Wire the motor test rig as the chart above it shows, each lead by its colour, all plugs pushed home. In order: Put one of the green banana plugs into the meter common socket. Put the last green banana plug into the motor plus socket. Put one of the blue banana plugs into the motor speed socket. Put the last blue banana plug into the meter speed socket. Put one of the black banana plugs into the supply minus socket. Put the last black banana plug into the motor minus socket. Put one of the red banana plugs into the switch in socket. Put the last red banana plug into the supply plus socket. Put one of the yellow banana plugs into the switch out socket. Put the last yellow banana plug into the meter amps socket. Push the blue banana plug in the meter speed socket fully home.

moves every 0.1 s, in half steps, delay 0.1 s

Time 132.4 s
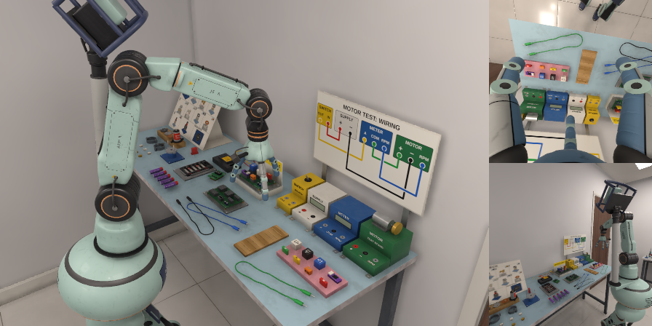C529 R510666522500600500479500598142t500418647i571541647m429541647e427577515

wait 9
R500502498t500501500i499500500m501500500
R503512492498496498500t500512500i490494500m510494500
R506528485495490493500
R515554470490482488500t500510499i491495499m509495499
R521576457484476485500t500507499i491495499m509495499
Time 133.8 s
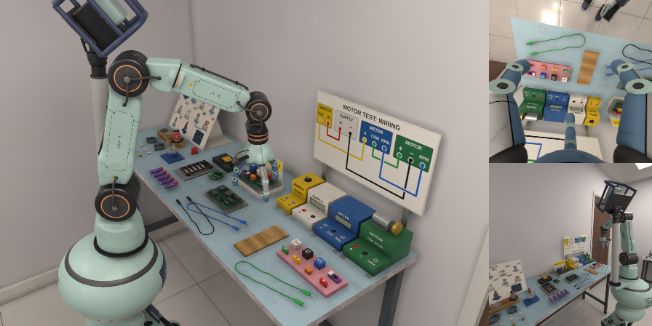C529 R511670519504600497474504596125t500429647i561535647m439535647e428578515

R524588449480472483500t500506500i490495500m510494500
R525596445478470482500t500505500i490494500m510494500
R525596443476468482500t500506500i489494500m511494500
R525596443475468482500t500507500i490494500m510494500
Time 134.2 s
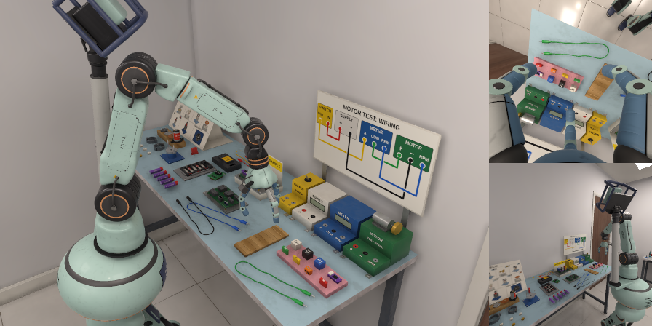C529 R517689507517597485455521587103t500437647i550529647m450529647e435580515

R523592447474472484500t500508500i490494499m510494499
R522588451476474486500t500509500i490494495m510494495
R521580457480476489500t500509500i490494491m511494491
R520572463481480491500t500509500i488493488m512493488
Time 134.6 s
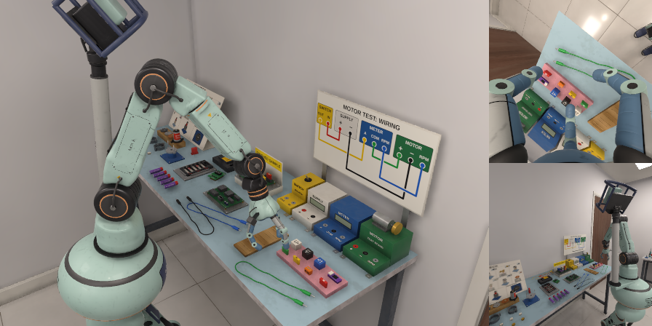C529 R522709496531591473442541571075t500447646i536521643m464521643e448585514

R520570465483484493500t500511495i490494491m510494491
R524574465487486494500t500512492i490494495m509495495
R528580464489488494500t500512489i491495498m508495498
R532576467492492497500t500513490i495497499m505497499
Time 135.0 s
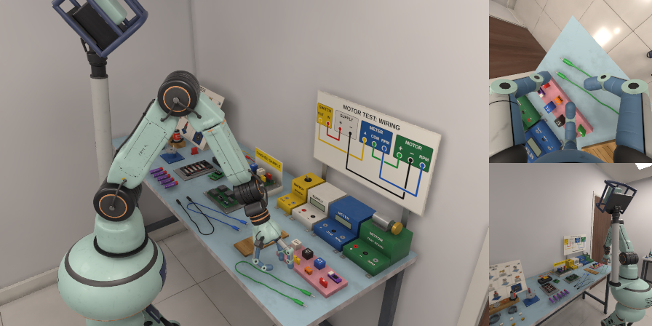C529 R527725488538586467436550558046t500462640i523514633m476514633e464596512

R529568472496496497500t500509494i496498500m504498500
R521550481t500507498
R514528488t500505500
R507512495t500505500
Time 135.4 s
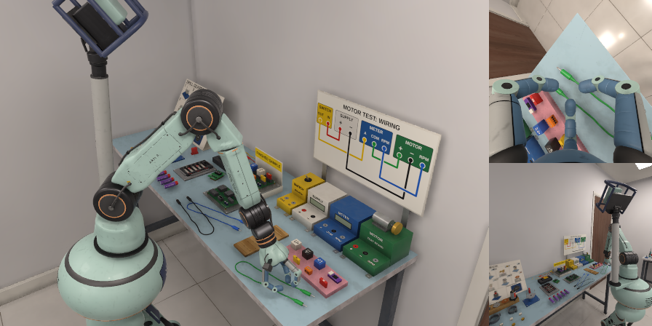C529 R532738482540585466435553555030t500474633i519511633m481511633e473604509

R502506498
Rt500503500
hold
hold
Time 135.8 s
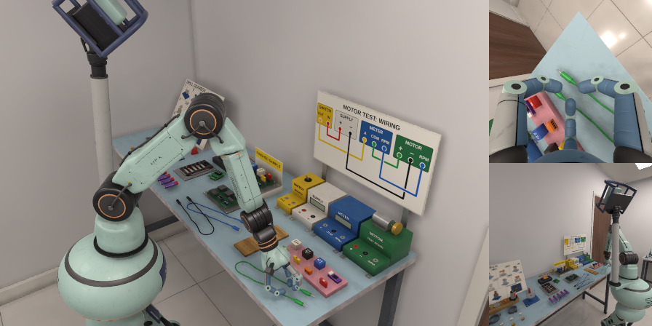C529 R533739482541585466435553555026t500479633i518511633m481511633e474605509

hold
R500502500
R504504499500498500500
R506508499
R506508499500498500500
R507508497500496500500
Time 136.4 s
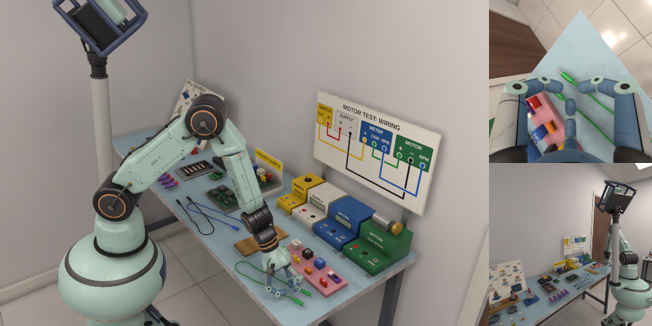C529 R534740482541585467435553554026t500479633i518511633m481511633e475606508

R507508497
R505510497500498500500
R504510499498496500500
R506508499
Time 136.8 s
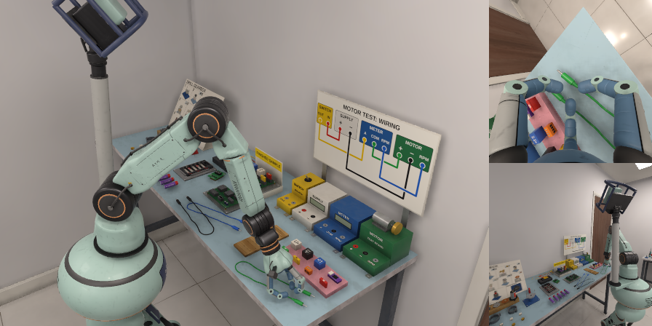C529 R535742481542585467433553553026t500479633i518511633m481511633e477608508

R506508499500498500500
R507508497500498500500
R507508497500496500500
R506508499
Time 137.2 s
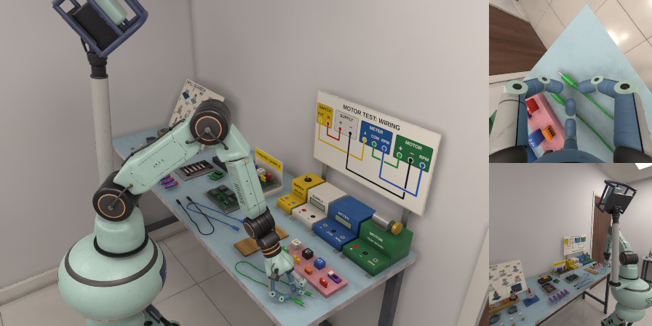C529 R536744481542585468432553551026t500479633i518511633m481511633e478610507

R504508499500498500500
R504508499500498500500
R505508497
R505508497
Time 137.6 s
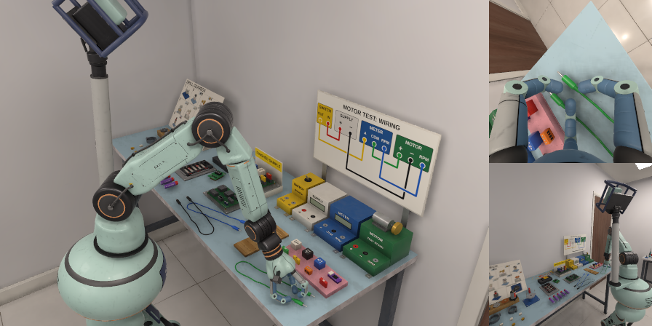C529 R538746480543585468431553550026t500479633i518511633m481511633e479611507

R504508499
R502508498
R502506498
R502508498
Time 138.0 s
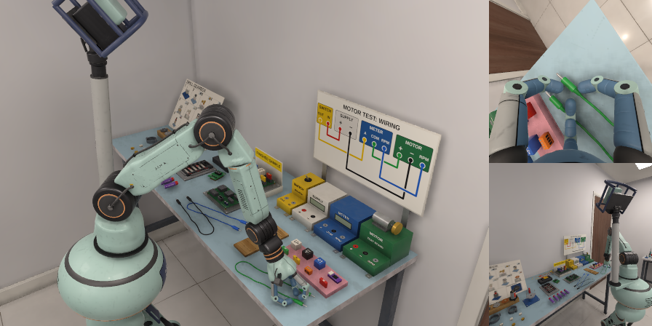C529 R538747480543585469431553550026t500479633i518511633m481511633e480613506

R502508500
R500510500
R500500500
hold
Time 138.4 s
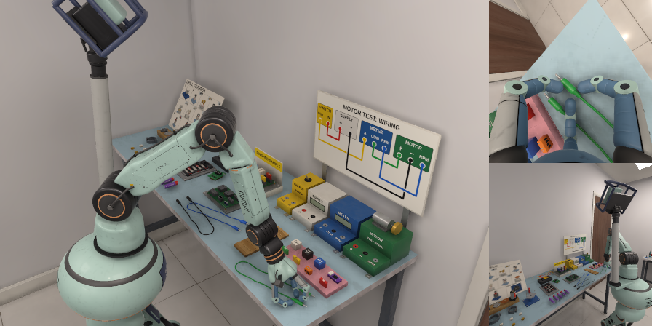C529 R538748480543585469431553550025t500479633i518509632m482510632e481614506

hold
hold
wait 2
R498502502t500505500i496497500m504498500
R496502501
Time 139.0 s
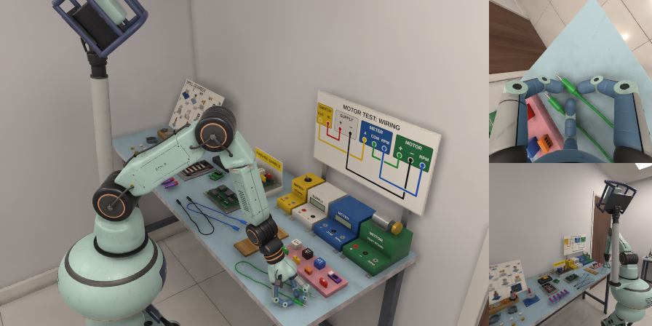C529 R538748480543585469431553550024t500480633i517510633m482510633e481614506

Rt500504500i495498500m504498500
R500502500t500504500i495498500m504498500
Rt500504500i495498500m504498500
R500502500t500502500i496497500m504498500
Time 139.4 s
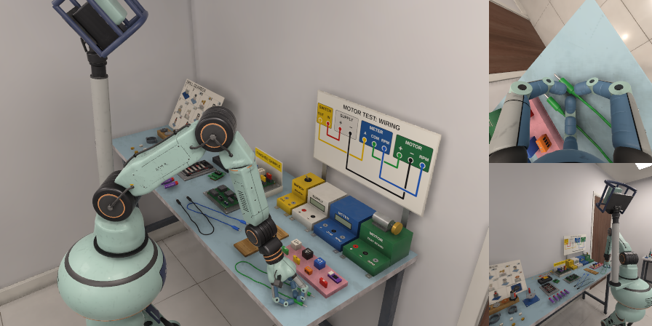C529 R538748480543585469431553550012t500486633i512507633m487507633e481614506

R500504500t500499500i500499500m504498500
Rm504497500
Rt500499500m504497500
Rt500502499i497499498m502499498
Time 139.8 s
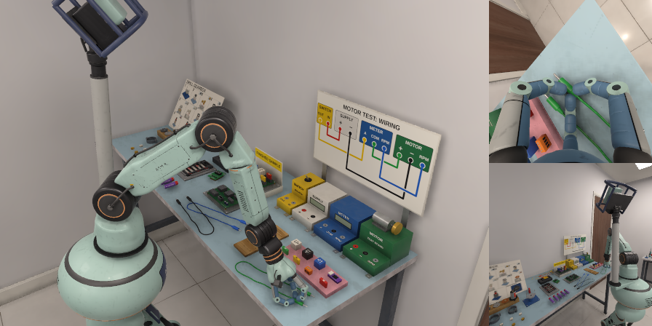C529 R538749480543585469431553550010t500485633i512506633m491505633e481614506

Rt500504498i494497496m504498496
hold
hold
hold
